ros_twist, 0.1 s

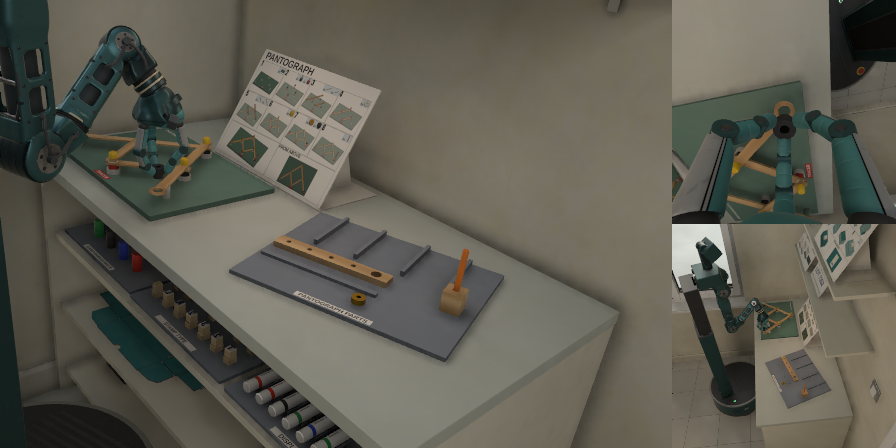R 330 -59 885, -1 -1 -100, -48 87 0, 22, tips 0 -18 152, 17 10 152, -17 10 152. Base. Camera -629 -916 1393, 82 38 -43, 47 -88 12

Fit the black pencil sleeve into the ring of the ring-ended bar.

twist: {linear: {x: 0.005, y: 0.007, z: -0.024}, angular: {x: 0.00, y: -0.02, z: 0.04}}
gripper: {position: 0.008}
thumb: {thumb_x: 0.000, thumb_y: 0.000, thumb_z: 0.000}
index: {index_x: 0.000, index_y: 0.000, index_z: 0.000}
middle: {middle_x: 0.000, middle_y: 0.000, middle_z: 0.000}
cmd_vel: {linear: {x: 0.000, y: 0.000}, angular: {z: 0.00}}
